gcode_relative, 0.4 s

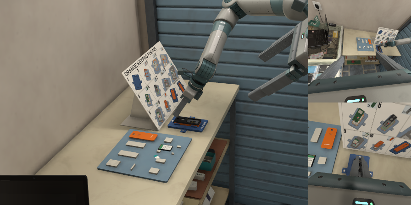R 495 -583 905, 40 -34 -85, -65 -76 0, 7. L 515 110 1360, 38 -64 -66, -61 -71 34, 128. Base. Camera 996 878 1757, -24 -86 -46, -95 30 -8

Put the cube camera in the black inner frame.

T1 G91 G1 X0.2 Y-0.4 Z-8.5 A0.0 B0.0 C0.0 S4.6
